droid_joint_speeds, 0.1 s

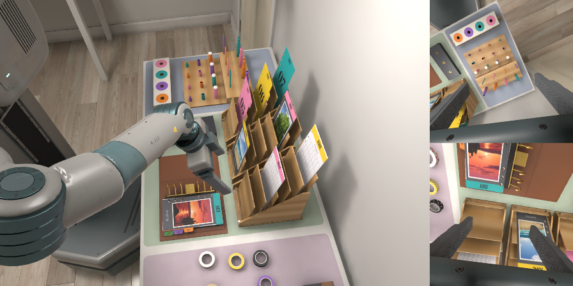R joints 96 30 -119 108 63 -54 72, 648 -105 144, 36 12 -93, -30 95 1, 110. L joints 116 68 -95 111 -74 104 -136, 502 420 420, 0 0 -100, 0 100 0, 128. Torso joints 776. Camera 745 -536 909, -14 55 -82, 98 18 -5

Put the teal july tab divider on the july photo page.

[0.00, -0.17, 0.25, 0.31, -0.78, -0.36, 0.71, 0.14, 0.00, 0.00, 0.00, 0.01, 0.00, 0.00, 0.00, 0.00, 0.002]
